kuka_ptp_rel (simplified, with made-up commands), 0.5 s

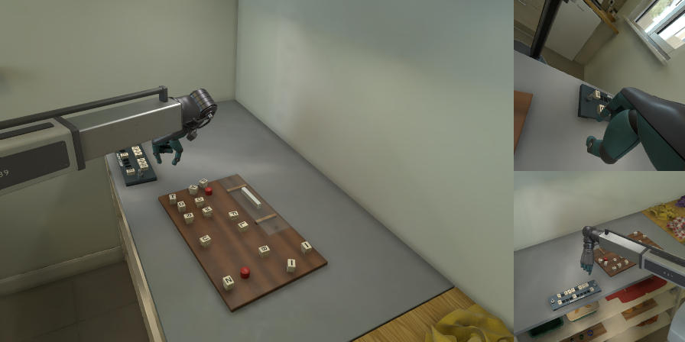R joints -6 87 248 34 -107 -126, 694 161 60, 5 8 -100, -71 71 2, 13, tips 15 24 121, 15 70 123, 7 35 82, -9 31 76, -18 32 68. Torso joints 631. Base. Camera 215 -700 654, 60 59 -54, 72 -69 6

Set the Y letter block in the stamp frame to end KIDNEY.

PTP_REL {A1 8.05, A2 0.07, A3 -7.6, A4 -1.16, A5 0.24, A6 6.98}
GRIP(13.4)
SET_thumb({thumb_x -0.1, thumb_y 0.2, thumb_z 1.0})
SET_middle({middle_x -0.9, middle_y 0.9, middle_z 3.5})
SET_little({little_x -0.4, little_y -0.6, little_z 2.2})
